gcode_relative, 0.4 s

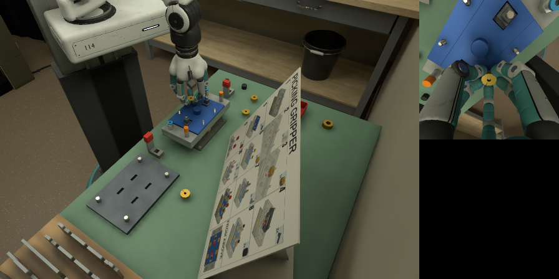R 333 154 85, 0 0 -100, -99 -16 0, 22, tips 0 -20 147, 18 -6 146, 12 15 147, -12 15 147, -18 -6 147. Base. Camera 938 -186 636, -57 38 -73, 57 82 -2

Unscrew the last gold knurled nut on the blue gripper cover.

G91 G1 X-0.3 Y0.7 Z4.5 A-0.2 B0.0 C-31.3 S29.6
M100 (thumb) 0.0 -4.2 -0.6
M100 (index) 5.6 -1.0 -0.3
M100 (middle) 2.7 4.4 -0.4
M100 (ring) -2.2 3.8 -0.5
M100 (little) -3.8 -1.2 -0.5
